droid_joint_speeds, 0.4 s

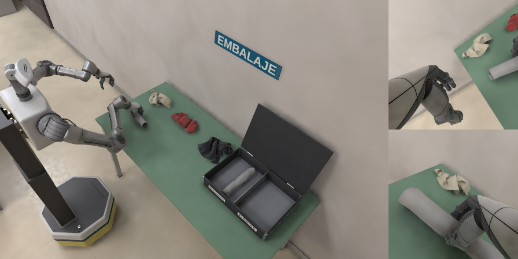R joints 40 17 -55 89 8 -81 69, 671 -26 47, 0 0 -100, 100 -8 0, 26, tips 14 26 135, 25 68 136, 6 68 136, -11 67 132. L joints 42 58 -50 121 39 -83 68, 619 250 183, -9 0 -100, -99 -5 9, 59, tips 12 -13 134, 25 -88 136, 6 -89 135, -12 -89 132. Torso joints 792. Base. Camera -89 -1423 1603, 47 47 -75, 73 -69 2

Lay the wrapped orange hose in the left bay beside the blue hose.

[0.04, 0.17, 0.14, 0.38, 0.14, -0.30, -0.06, 0.89, 0.000, 0.000, 0.000, 0.000, 0.000, 0.000, 0.000, 0.000, 0.000, 0.000, 0.000, 0.000, 0.00, 0.00, 0.00, 0.00, 0.00, 0.00, 0.00, 0.43, 0.000, 0.000, 0.000, 0.000, 0.000, 0.000, 0.000, 0.000, 0.000, 0.000, 0.000, 0.000, 0.002, 0.000, 0.000, 0.000]
